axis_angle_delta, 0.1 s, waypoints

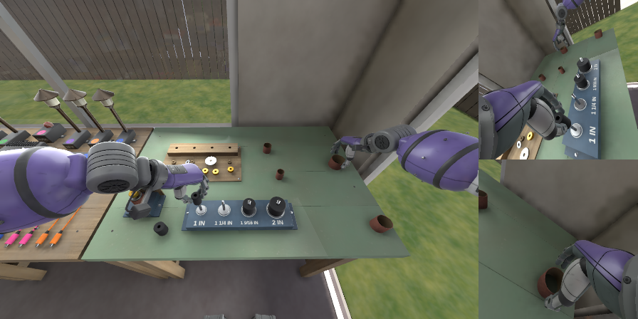R 594 -412 44, 1 0 -100, 100 0 1, 68, tips 15 5 124, 24 88 126, 6 88 126, -10 40 66. L 377 124 122, 0 0 -100, -64 77 0, 18, tips 15 -29 124, 24 -62 125, 6 -62 125, -10 -42 56. Base. Head 0 48. Camera 150 0 528, 67 0 -74, 0 -100 0

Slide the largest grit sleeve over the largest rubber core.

right position: 0.0 0.0 -0.9; rotation: -0.10 0.99 0.03 0.5; gripper: 6.8; thumb: 0.0 0.0 0.0; index: 0.0 0.0 0.0; middle: 0.0 0.0 0.0; ring: 0.0 0.0 -0.1
left position: 0.0 0.0 -0.8; gripper: 0.3; thumb: 0.1 -1.2 -0.3; index: -0.1 0.6 -0.2; middle: 0.0 0.4 -0.2; ring: -0.1 -0.1 -0.1
base: 0.0 0.0 0.0
head: 0.3 -0.2
